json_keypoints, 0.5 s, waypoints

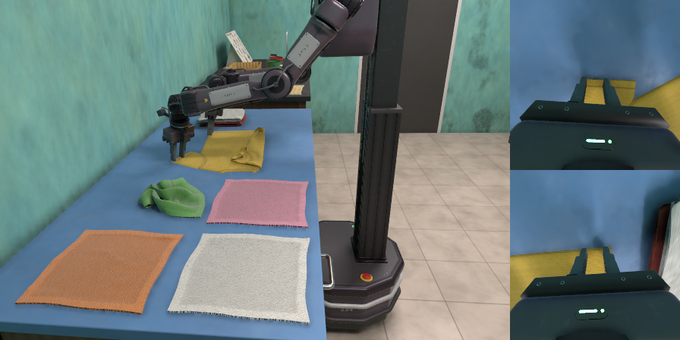R 576 -122 778, 18 1 -98, 6 -100 0, 29. L 639 163 776, 21 -13 -97, -53 -85 0, 30. Base. Camera 202 1423 1285, 11 -91 -41, -99 -10 -4
{"right": {"points": [554.9, -123.2, 895.7, 574.5, -97.7, 777.5, 577.2, -146.7, 777.6]}, "left": {"points": [614.6, 178.4, 892.4, 626.0, 141.8, 776.0, 652.8, 184.3, 776.0]}, "base": [0.0, 0.0, 0.000]}

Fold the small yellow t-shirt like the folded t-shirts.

{"right": {"points": [554.2, -122.1, 893.1, 574.5, -100.9, 775.1, 576.7, -140.9, 775.0]}, "left": {"points": [614.0, 178.2, 888.9, 627.9, 145.8, 772.5, 649.3, 179.9, 772.5]}, "base": [-0.3, 0.0, 0.000]}
